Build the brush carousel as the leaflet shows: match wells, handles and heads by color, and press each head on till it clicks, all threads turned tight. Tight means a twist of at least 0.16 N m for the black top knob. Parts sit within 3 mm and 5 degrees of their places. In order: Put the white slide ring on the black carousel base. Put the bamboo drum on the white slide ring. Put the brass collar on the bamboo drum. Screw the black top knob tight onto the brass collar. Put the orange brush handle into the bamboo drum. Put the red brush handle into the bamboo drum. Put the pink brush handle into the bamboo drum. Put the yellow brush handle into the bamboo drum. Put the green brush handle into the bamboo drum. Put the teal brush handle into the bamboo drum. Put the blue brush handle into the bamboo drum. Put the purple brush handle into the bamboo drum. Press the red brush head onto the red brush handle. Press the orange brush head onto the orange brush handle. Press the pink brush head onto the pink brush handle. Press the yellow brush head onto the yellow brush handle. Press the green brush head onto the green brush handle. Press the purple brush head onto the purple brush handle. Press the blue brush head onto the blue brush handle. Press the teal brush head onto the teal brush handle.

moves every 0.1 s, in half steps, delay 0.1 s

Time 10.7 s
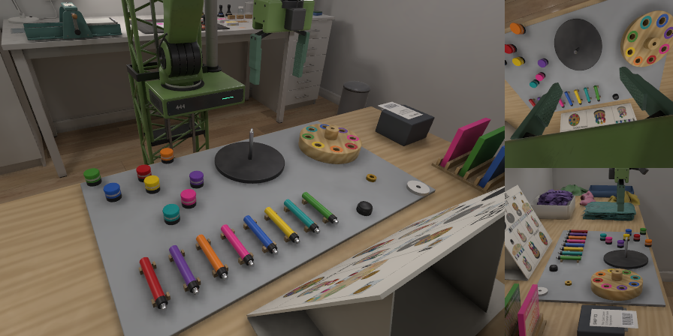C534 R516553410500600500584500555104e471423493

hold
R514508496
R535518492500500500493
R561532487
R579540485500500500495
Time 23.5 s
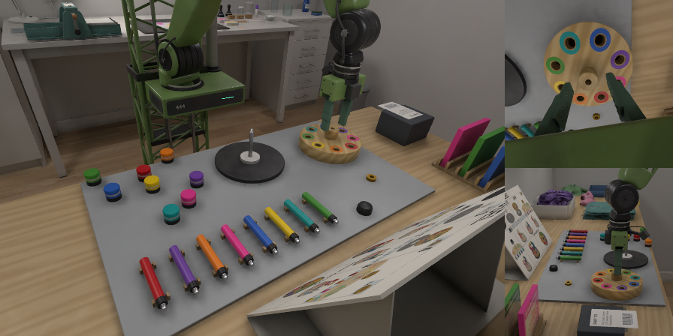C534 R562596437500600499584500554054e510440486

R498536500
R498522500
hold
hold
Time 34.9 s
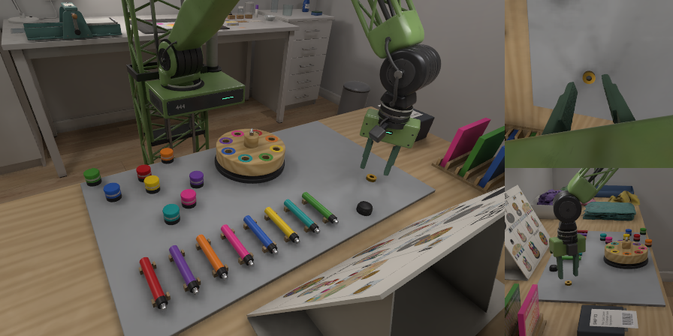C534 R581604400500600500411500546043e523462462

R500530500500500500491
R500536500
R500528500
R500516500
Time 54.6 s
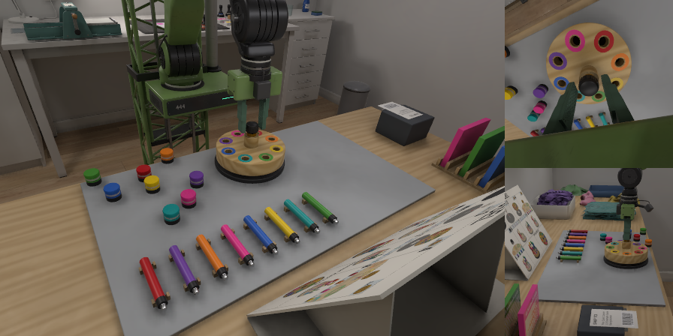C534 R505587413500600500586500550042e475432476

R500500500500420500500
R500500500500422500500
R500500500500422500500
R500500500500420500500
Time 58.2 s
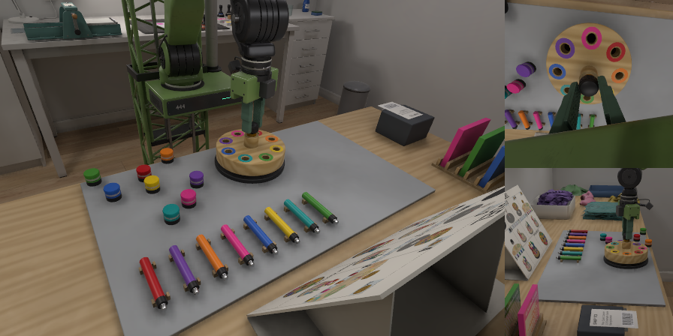C534 R505587413500600500568500573031e475432476

R500500500500578500500
R500500500500578500500
R500500498500578500500
R500500498500578500500
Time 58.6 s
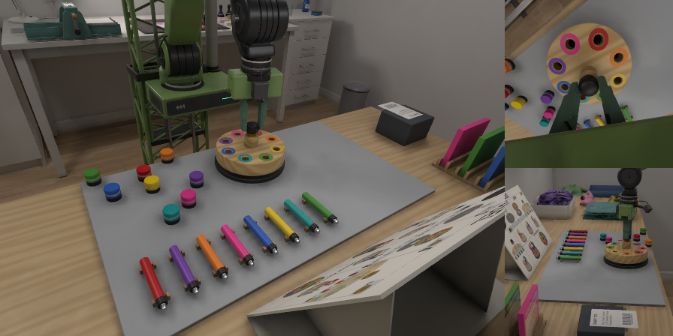C534 R505588413500600500598500521031e475432476

R500500498498578500500
R500500498498578500500
R500500498500578500500
R500500498500578500500
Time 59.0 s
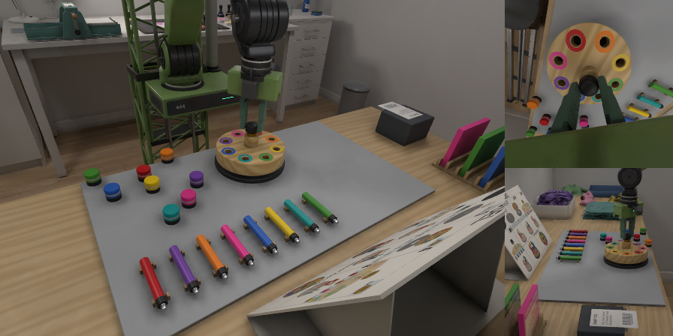C534 R505588413500600500595500469031e475432476

R500500498498578500500
R500500498500578500500
R500500498500578500500
R500500498498578500500
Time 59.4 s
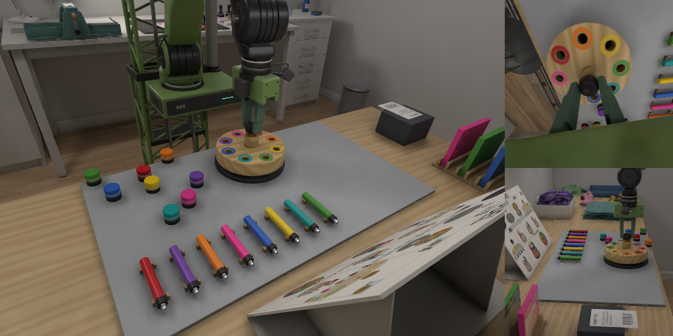C534 R505588413500600501554500416031e475432475

R500500498498578500500
R500500500500578500500
R500498498500578500500
R500498498498578500500
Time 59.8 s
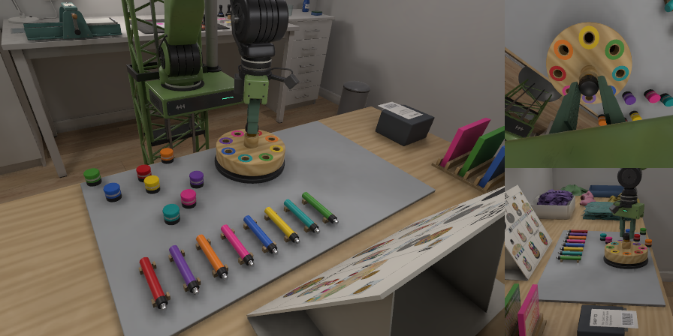C534 R505588413500600500496500400031e475432476

R500498498498578500500
R500498500500578500500
R500498500500578500500
R500498498500562500500
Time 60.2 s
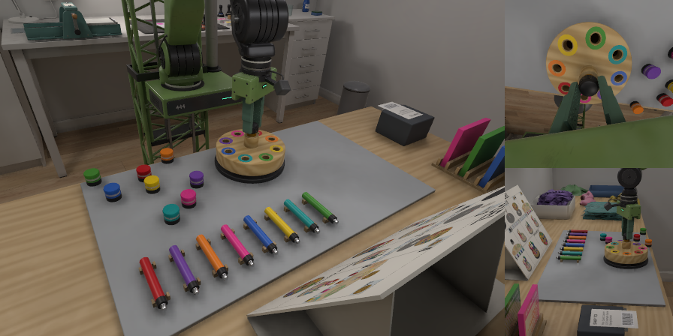C534 R505588413500600500440500420031e475432476

R500498498500530500500
R500498500498508500500
hold
R500498500500500500500
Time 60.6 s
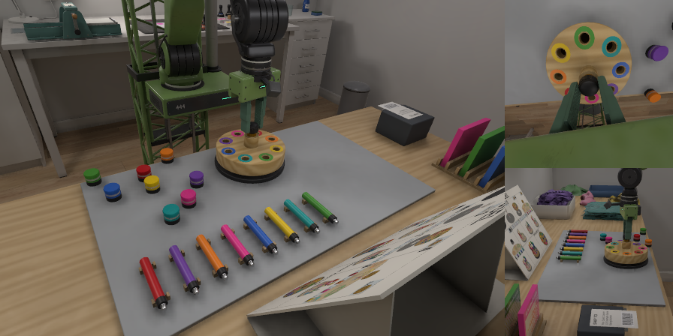C534 R505588413500600500424500435031e475432476

R500498500500500500511
hold
hold
hold
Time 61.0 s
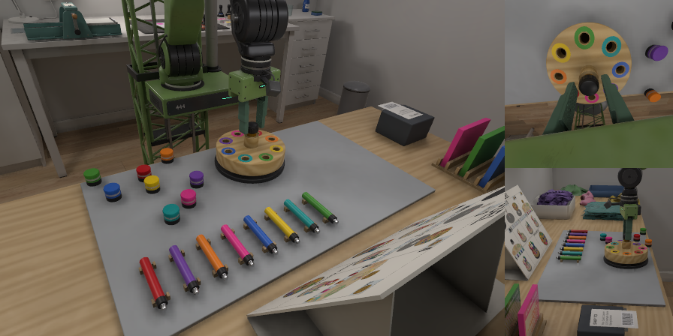C534 R505587413500600500424500435042e475432476

R500502500500492500500
R500502500500480500500
R500502500500462500500
R500500500500438500500
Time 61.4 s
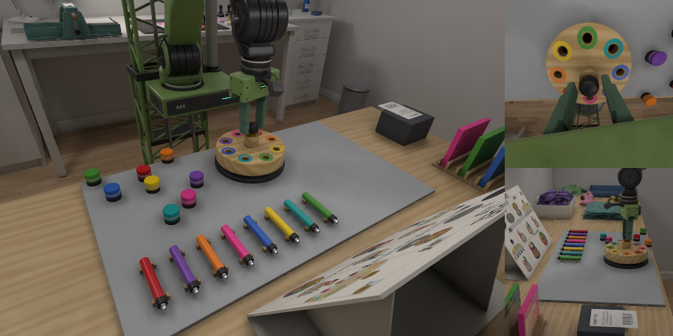C534 R505588413500600500432500427042e475432476

R500500500500424502500
R500500500500422502500
R500500500500420500500
R500500500500420500500
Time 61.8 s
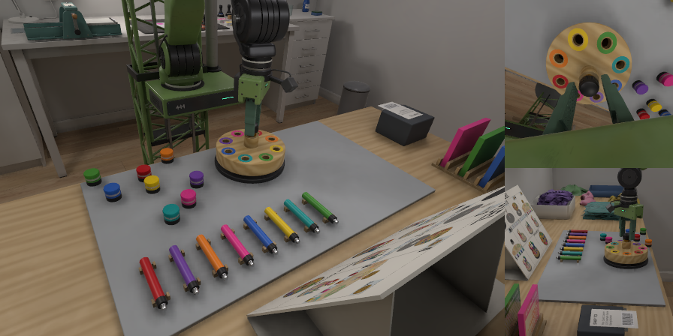C534 R505588413500600500483500401042e475432476

R500500500500420500500
R500500500500420500500
R500500500500420500500
R500500500500420500500
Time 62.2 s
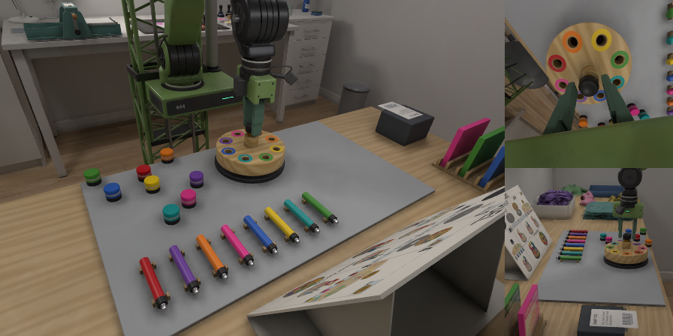C534 R505588413500600500544500410042e475432476

R500500498500420500500
R500500500500422500500
R500500500502422500500
R500500500500420500500
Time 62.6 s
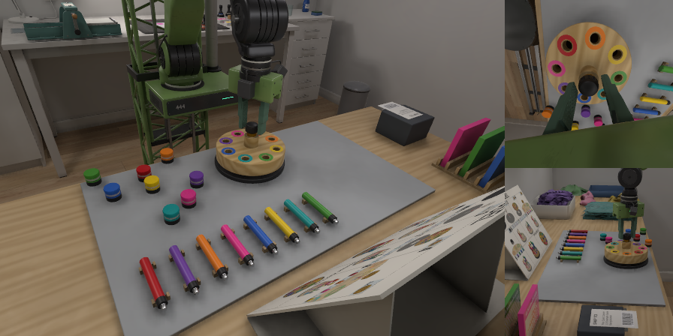C534 R505588413500600499584500445042e475432476

R500500500500420500500
R500500502500420502500
R500500500500420500500
R500500500500420500500
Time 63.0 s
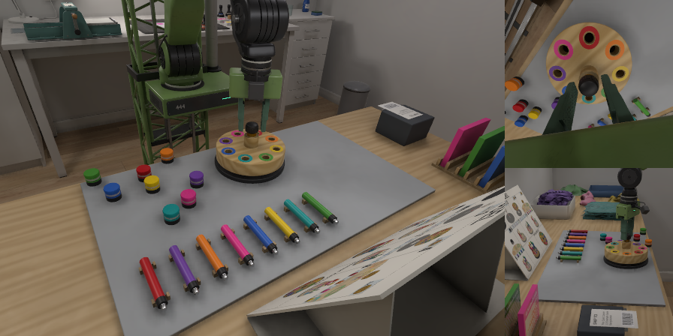C534 R505588413500600500599500512042e475432476

R500500498500420500500
R502500500500420500500
R500500500500420500500
R500500500500420500500
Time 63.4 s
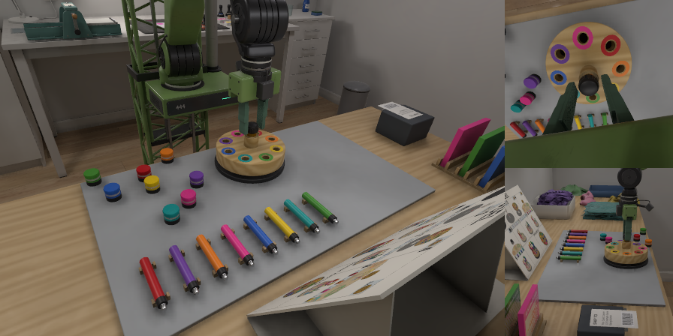C534 R505588413500600500573500568042e475432476

R500500500500422500500
R498500500500422500500
R500500500500420500500
R500500500500420502500
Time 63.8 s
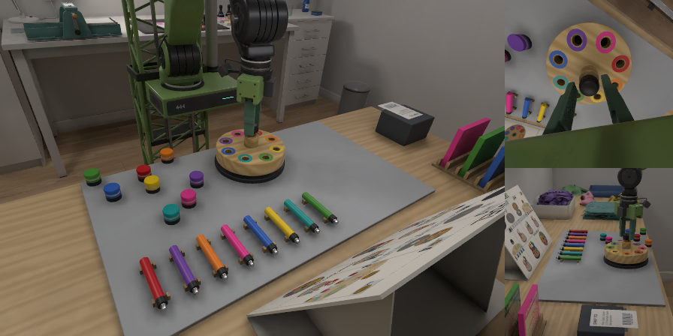C534 R505588413500600500528500596042e475432475

R500500500500420500500
R500500500500420500500
R500500500500420500500
R500500502500420500500
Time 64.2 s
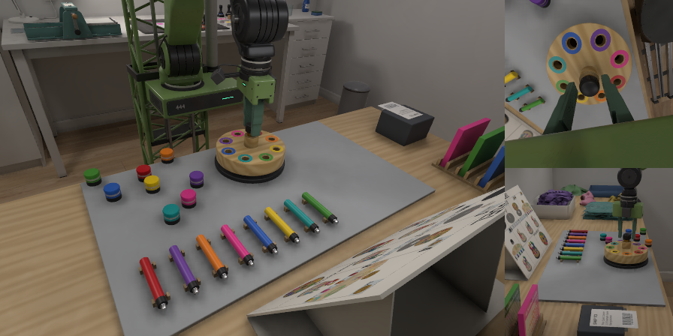C534 R505588413500600500459500591042e475432475

R500500500500420500500
R500500500500420500500
R500500500500436500500
R500500500500470500500
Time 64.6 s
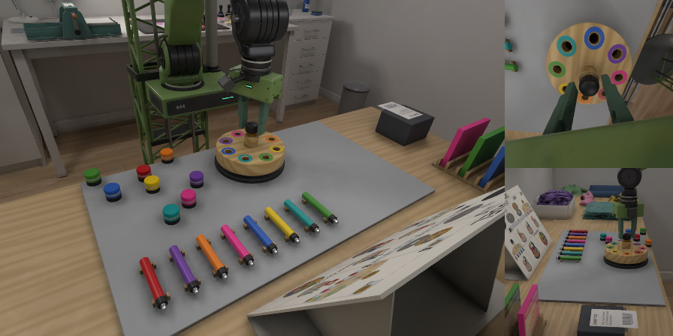C534 R505588413500600500418500557042e475432476

hold
R500500500500500500500
R500500500500500500460
R500500500500500500460
R500500500500500500460
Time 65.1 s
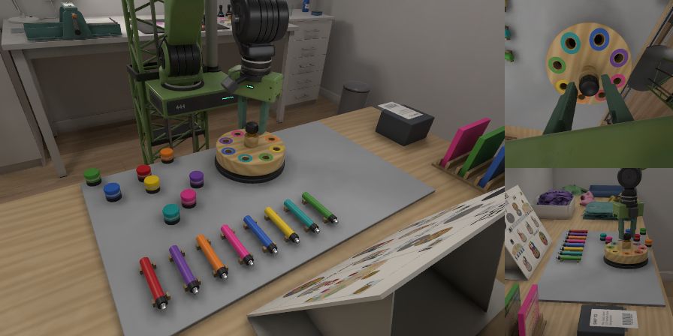C534 R505588413500600500411500545040e475432476

hold
R500500500500504500500
R500500500500530500500
R500500500500562500500
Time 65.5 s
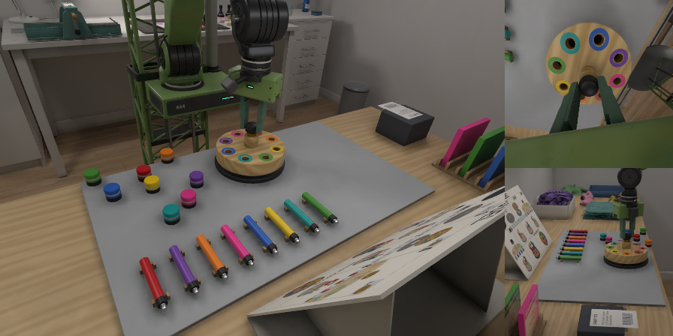C534 R505588413500600500411500545030e475432475

R500500500500576500500
R500500500500578500500
R500500500500578500500
R500500500500578500500
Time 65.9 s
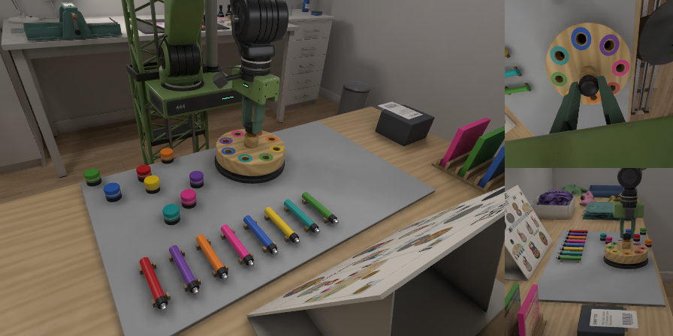C534 R505588413500600500441500581030e475432475

R500500500500578500500
R500500500500578500500
R500500500500578500500
R500500500500578500500
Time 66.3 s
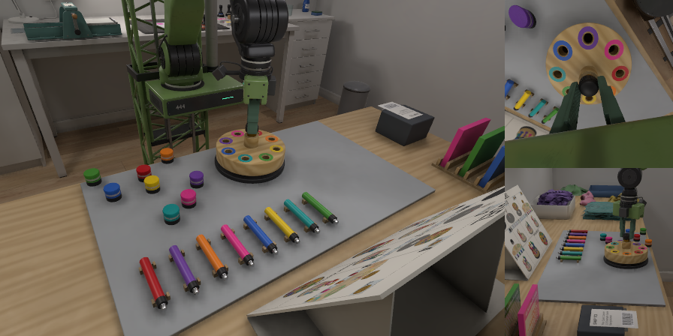C534 R505588413500600500505500600030e475432476

R500500500500578500500
R500500498500578500500
R500500498500578500500
R500500498500578500500
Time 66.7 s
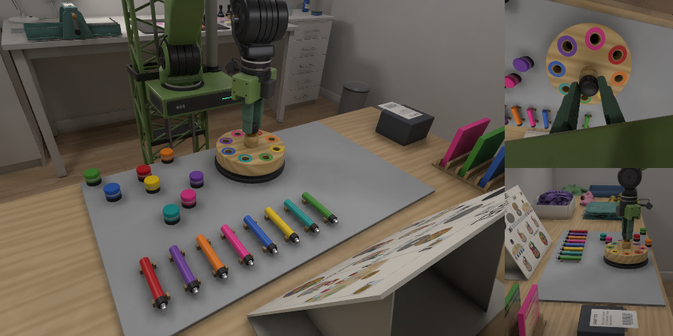C534 R505588413500600500555500583030e475432475

R500500500500578500500
R500498500500578500500
R500498498500578500500
R500498498500578500500
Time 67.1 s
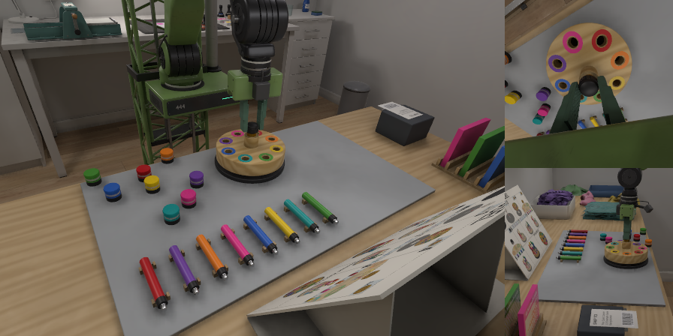C534 R505588413500600500595500530030e475432475

R500498498500578500500
R500498498500578500500
R500498498498578500500
R500498498498578500500
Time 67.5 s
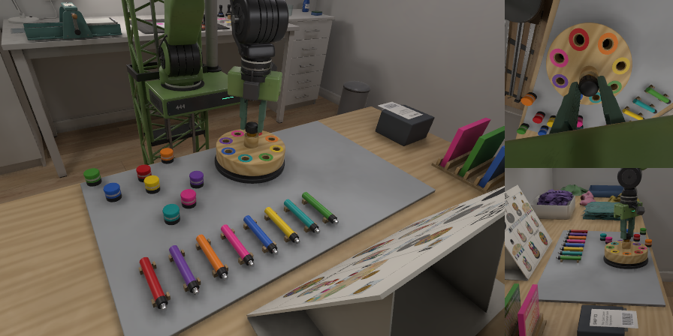C534 R505588413500600500595500470030e475432475

R500498498500578500500
R500498498500578500500
R500498498498578500500
R500498498500578500500
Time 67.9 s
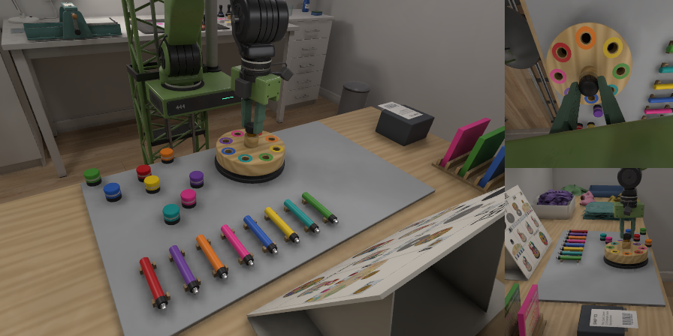C534 R505588413500600500561500421030e475432475

R500498500500578500500
R500498498498578500500
R500498498500578500500
R500498500500578500500
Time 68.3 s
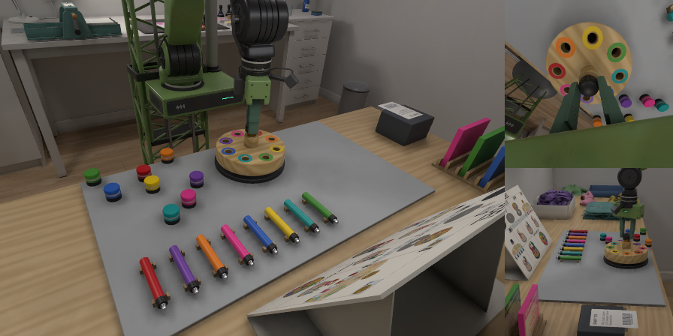C534 R505588413500600500513500401030e475432475

R500498500498578500500
R500498500500578500500
R500498500500578500500
R500498498498566500500
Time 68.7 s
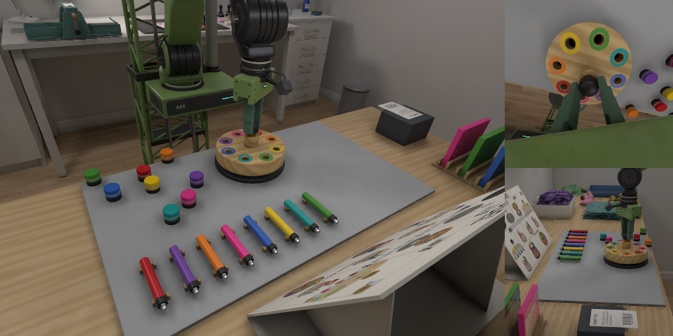C534 R505588413500600500447500415030e475432475

R500498500500534500500
hold
hold
R500498500500500500512
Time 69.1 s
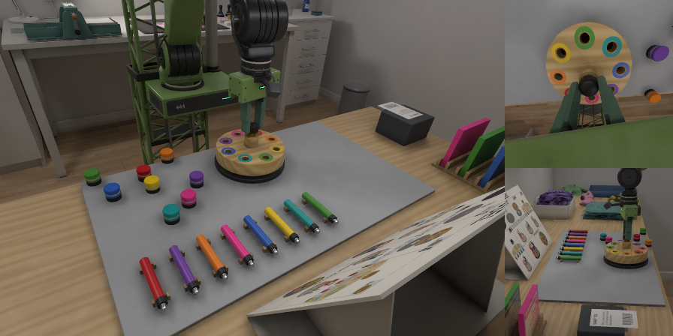C534 R505588413500600500424500435030e475432475

hold
hold
hold
R500500500500494500500
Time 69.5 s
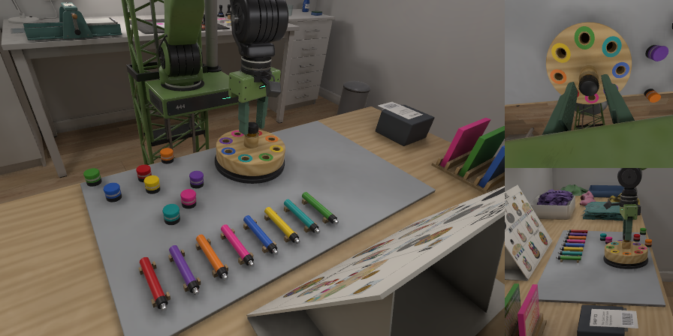C534 R505588413500600500424500435042e475432476

R500502500500482500500
R500502500500464500500
R500500500500440500500
R500500500500426500500
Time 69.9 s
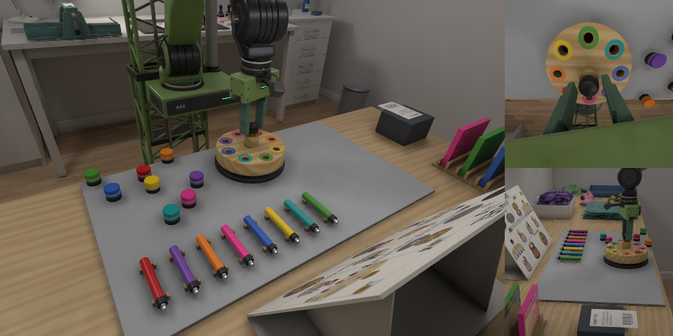C534 R505588413500600500435500424042e475432475

R500500500500422500500
R500500500500420500500
R500500500500420500500
R500500500500420500500
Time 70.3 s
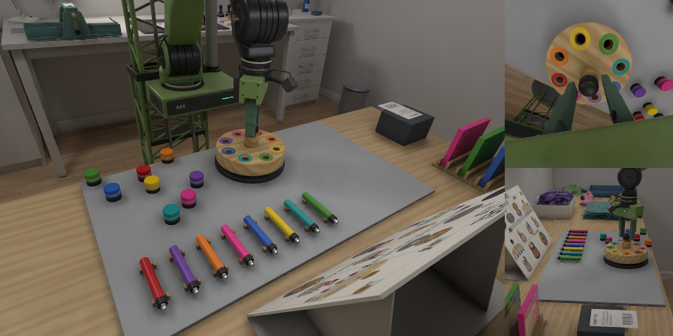C534 R505588413500600500489500401042e475432475

R500500500500420500500
R500500500500420500500
R500500500500420500500
R500500500500422500500
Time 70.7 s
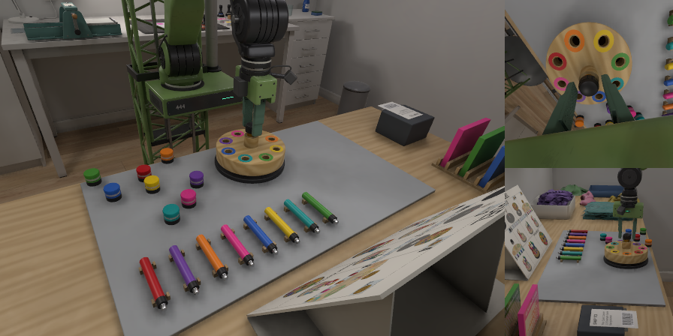C534 R505588413500600500549500413042e475432475

R500500500500422500500
R500500500500420500500
R500500500500420500500
R500500500500420500500
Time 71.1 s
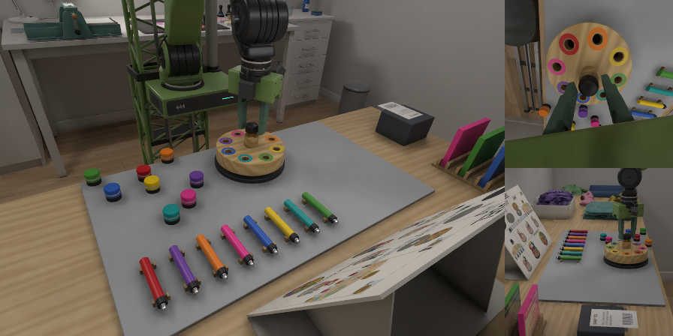C534 R505588413500600500587500451042e475432475

R500500500500420500500
R500500500500420500500
R500500500500420500500
R500500500500422500500
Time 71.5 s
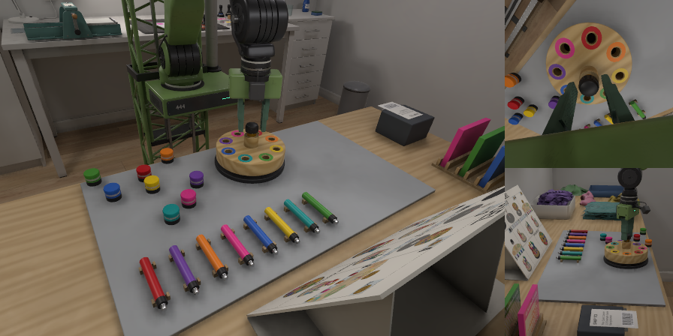C534 R505588413500600500598500519042e475432475

R500500500500422500500
R500500500500420500500
R500500500500420502500
R500500500500420502500
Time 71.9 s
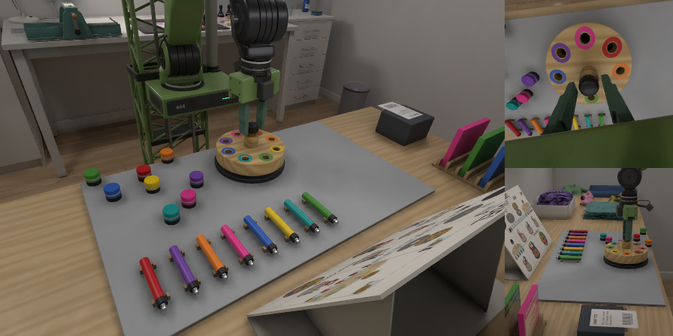C534 R505588413500600500569500572042e475432475

R500500500500420500500
R500500500500420500500
R500500500500422500500
R500500500500422500500
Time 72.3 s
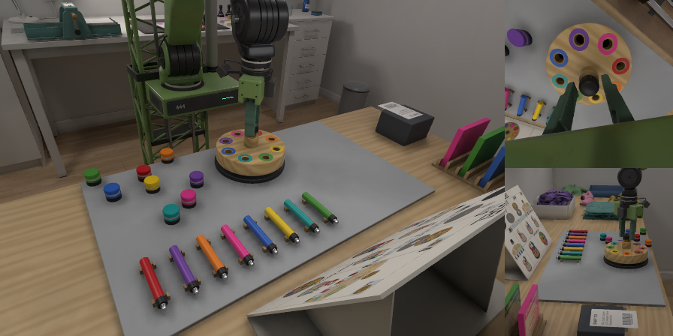C534 R505588413500600500514500599042e475432475

R500500500500420500500
R500500500500420500500
R500500500500420500500
R500500500500420500500
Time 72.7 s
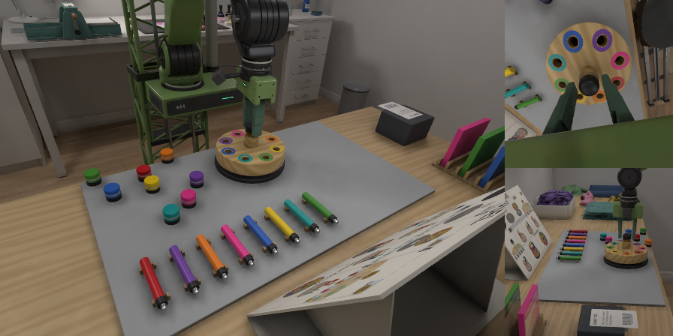C534 R505588413500600500454500589042e475432475

R500500500500420500500
R500500500500434500500
R500500500500466500500
hold
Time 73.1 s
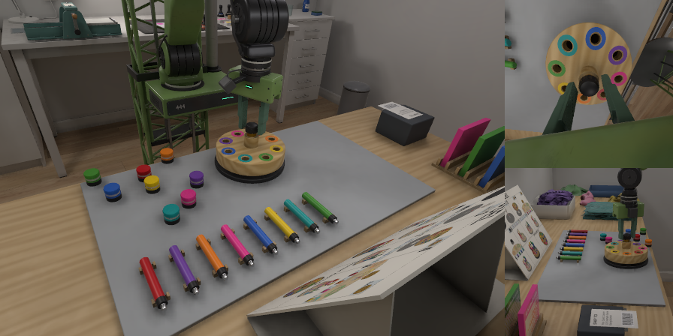C534 R505588413500600500413500549042e475432475

hold
R500500500500500500460
R500500500500500500460
R500500500500500500460
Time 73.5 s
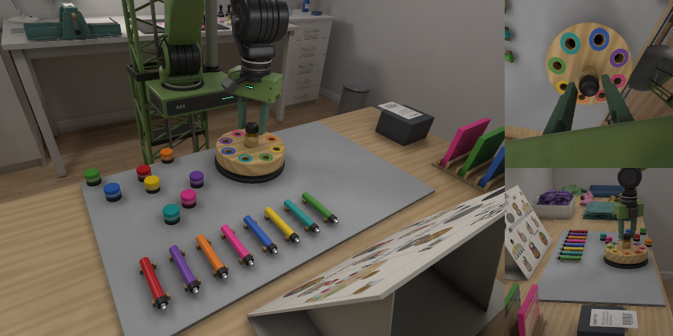C534 R505588413500600500411500546042e475432475

R500500500500500500467
hold
hold
R500498500500502500500
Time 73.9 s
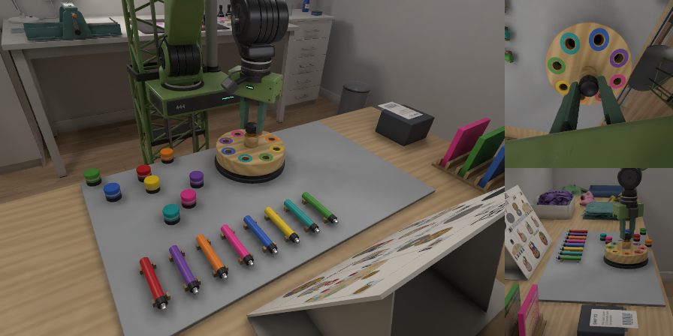C534 R505588413500600500411500546030e475432475

R500498500500528500500
R500498500500560500500
R500498500500574500500
R500498500500578500500
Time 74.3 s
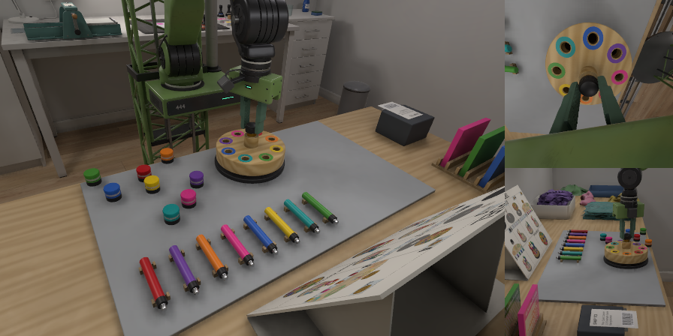C534 R505588413500600500424500565030e475432475

R500498500500578500500
R500498500500578500500
R500498500500578500500
R500498500500578500500
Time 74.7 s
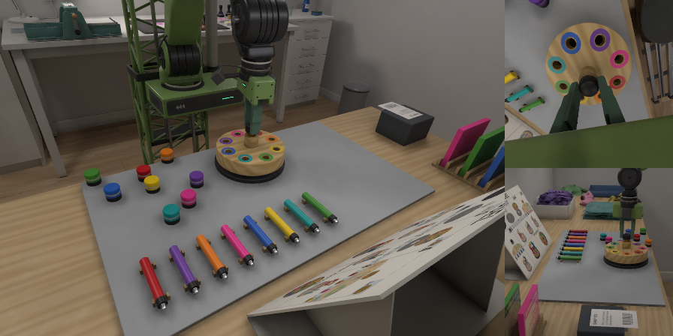C534 R505588413500600500474500597030e475432475

R500498500500578500500
R500498500500578500500
R500498500500578500500
R500498500500578500500
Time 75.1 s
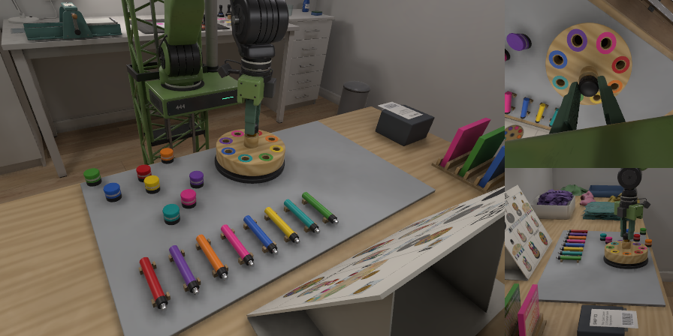C534 R505588413500600500534500594030e475432475

R500498500500578500500
R500498498500578500500
R500498498500578500500
R500498498498578500500
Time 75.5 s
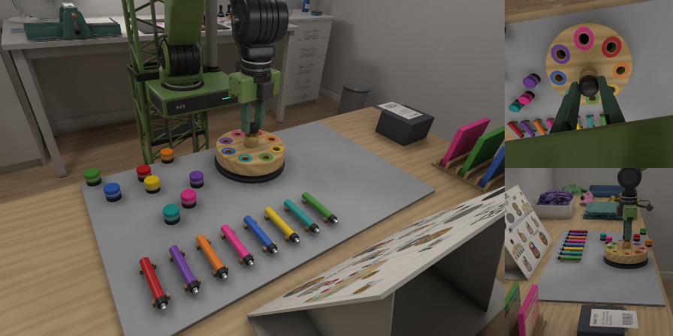C534 R505588413500600500582500558030e475432475

R500498500498578500500
R500498500500578500500
R500498498500578500500
R500498498500578500500
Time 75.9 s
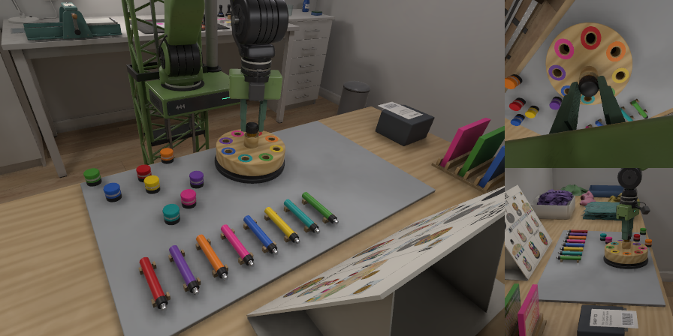C534 R505588413500600500600500501030e475432475

R500498498500578500500
R500498498498578500500
R500498498498578500500
R500498500500578500500
